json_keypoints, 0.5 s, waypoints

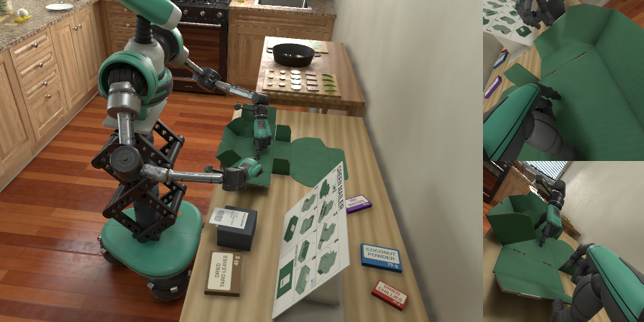R 480 -252 64, 19 46 -87, 30 81 50, 35, tips 15 12 110, 15 80 111, 6 44 74, -10 40 66, -21 39 59. L 495 17 12, 1 0 -100, -19 98 0, 72, tips 15 13 123, 15 -105 124, 6 -43 74, -10 -40 66, -21 -39 59. Base. Camera 520 -1400 935, -5 82 -57, 99 10 5
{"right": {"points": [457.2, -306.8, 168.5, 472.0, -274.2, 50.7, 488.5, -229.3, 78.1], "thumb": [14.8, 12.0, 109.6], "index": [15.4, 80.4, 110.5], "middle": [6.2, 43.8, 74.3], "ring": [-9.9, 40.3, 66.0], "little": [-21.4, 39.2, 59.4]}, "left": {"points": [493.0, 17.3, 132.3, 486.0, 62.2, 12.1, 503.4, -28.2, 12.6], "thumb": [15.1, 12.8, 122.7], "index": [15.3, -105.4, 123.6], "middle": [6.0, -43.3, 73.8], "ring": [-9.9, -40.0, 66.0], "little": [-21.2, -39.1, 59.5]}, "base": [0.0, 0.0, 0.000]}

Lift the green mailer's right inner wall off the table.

{"right": {"points": [459.2, -284.9, 172.8, 474.0, -251.9, 55.5, 491.0, -209.9, 80.9], "thumb": [18.7, 15.5, 108.7], "index": [14.8, 80.3, 110.2], "ring": [-9.9, 40.2, 66.3], "little": [-21.2, 39.1, 59.8]}, "left": {"points": [494.2, 17.4, 117.0, 487.4, 56.5, -2.6, 501.3, -19.3, -3.3], "thumb": [13.1, -2.6, 125.8], "index": [16.1, -99.1, 125.5], "middle": [6.0, -43.2, 73.9], "ring": [-10.0, -39.6, 65.6], "little": [-20.9, -39.1, 59.5]}, "base": [0.0, 0.1, 0.000]}
